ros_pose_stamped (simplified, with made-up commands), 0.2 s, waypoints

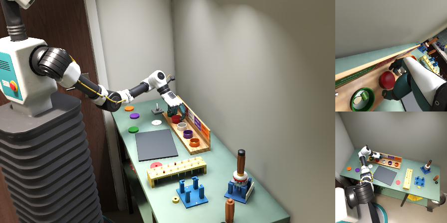R 541 -368 56, 0 0 -100, -8 -100 0, 63, tips 15 6 124, 24 84 125, 5 85 124, -10 42 57, -22 41 52. Base. Camera -712 -1260 873, 71 54 -46, 58 -81 -6
pose: {position: {x: 0.5406, y: -0.3676, z: 0.0561}, orientation: {x: 0.999, y: -0.041, z: 0.000, w: 0.002}}
gripper: {position: 0.0630}
thumb: {thumb_x: 0.0146, thumb_y: 0.0064, thumb_z: 0.1239}
index: {index_x: 0.0243, index_y: 0.0842, index_z: 0.1253}
middle: {middle_x: 0.0051, middle_y: 0.0847, middle_z: 0.1243}
ring: {ring_x: -0.0097, ring_y: 0.0425, ring_z: 0.0568}
little: {little_x: -0.0221, little_y: 0.0414, little_z: 0.0517}
base: {forward: 0.0000, left: 0.0000, turn_left: 0.000}

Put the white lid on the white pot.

pose: {position: {x: 0.5359, y: -0.3696, z: 0.0710}, orientation: {x: 0.999, y: -0.039, z: 0.000, w: 0.002}}
gripper: {position: 0.0688}
thumb: {thumb_x: 0.0146, thumb_y: 0.0038, thumb_z: 0.1242}
index: {index_x: 0.0238, index_y: 0.0886, index_z: 0.1251}
middle: {middle_x: 0.0061, middle_y: 0.0880, middle_z: 0.1252}
ring: {ring_x: -0.0098, ring_y: 0.0407, ring_z: 0.0604}
little: {little_x: -0.0216, little_y: 0.0405, little_z: 0.0551}
base: {forward: -0.0002, left: 0.0001, turn_left: 0.000}
